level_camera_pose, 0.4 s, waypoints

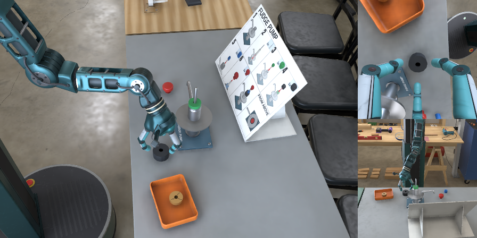R -38 946 687, 0 100 0, -79 0 61, 70, tips 0 -43 152, 38 22 153, -38 22 153. Base. Camera 1817, 2 77 64, 100 -2 0
R491736422500600500421500561070t500500500i500500500m500500500 B500500500

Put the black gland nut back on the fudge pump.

R490750422500600500421500561071t500499500m499500500
